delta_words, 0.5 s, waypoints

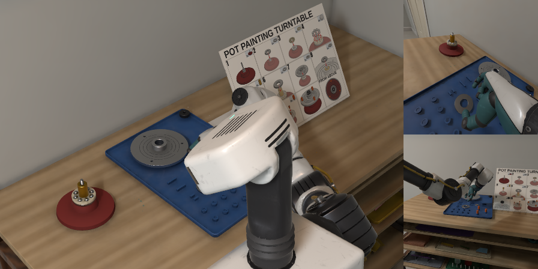R 18 1129 1298, -13 93 -35, -93 0 36, 38, tips 15 11 114, 15 83 115, 6 44 75, -10 41 66, -22 39 59. Base. Camera 1930, 0 62 79, 100 0 0

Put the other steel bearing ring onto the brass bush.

R left 5 down 51 near 11 tipaway 0 close 1t500500500i500500501m500500500r500500500l501500500 B500500500
